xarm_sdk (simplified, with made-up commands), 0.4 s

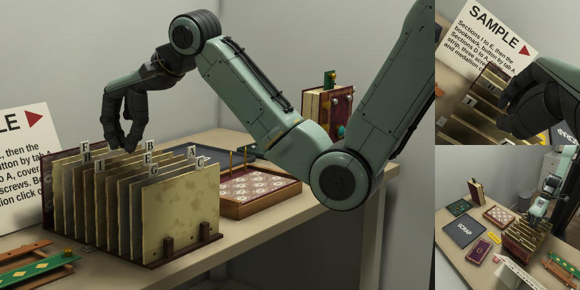R 457 471 195, 10 9 -99, 75 64 14, 9, tips 19 42 149, 31 70 150, 8 70 150, -14 48 80. Base. Camera -849 543 535, 95 -18 -26, -18 -98 1
arm.set_servo_cartesian([457.4, 471.4, 195.2, 172.1, -0.2, 130.6])
arm.set_gripper_position(68)
arm.move_thumb(19.3, 41.9, 148.6)
arm.move_index(30.7, 70.5, 149.8)
arm.move_middle(7.9, 70.0, 150.1)
arm.move_ring(-13.7, 48.4, 79.6)
base.move(0.0, 0.0, 0.0)

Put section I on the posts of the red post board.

arm.set_servo_cartesian([456.8, 472.8, 188.0, 172.0, -0.2, 130.6])
arm.move_thumb(19.2, 41.6, 148.7)
arm.move_index(30.4, 70.1, 150.4)
arm.move_middle(7.8, 70.1, 150.2)
arm.move_ring(-13.9, 48.4, 79.9)
